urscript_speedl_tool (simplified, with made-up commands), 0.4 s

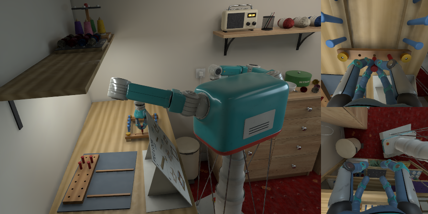R 329 645 1379, 0 100 -2, -55 -2 -83, 40, tips 0 -27 123, 27 0 123, 0 26 123, -26 0 123. L -147 705 1172, 0 100 -3, 64 2 77, 6, tips 0 10 122, 10 0 122, 0 -10 122, -10 0 122. Base. Camera 792, -2 44 90, 100 5 0

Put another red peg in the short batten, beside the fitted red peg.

right: speedl(in_tool([0.000, 0.000, 0.000, 0.00, 0.00, 0.00]), a=5)
right: rq_move(175)
right: set_thumb([0.000, 0.000, 0.000])
right: set_index([0.000, 0.000, 0.000])
right: set_middle([0.000, 0.000, 0.000])
right: set_ring([0.000, 0.000, 0.000])
left: speedl(in_tool([-0.001, 0.002, 0.031, 0.00, 0.00, 0.00]), a=5)
left: rq_move(255)
left: set_thumb([0.000, 0.000, 0.000])
left: set_index([0.000, 0.000, 0.000])
left: set_middle([0.000, 0.000, 0.000])
left: set_ring([0.000, 0.000, 0.000])
set_base([0.000, 0.000, 0.000])
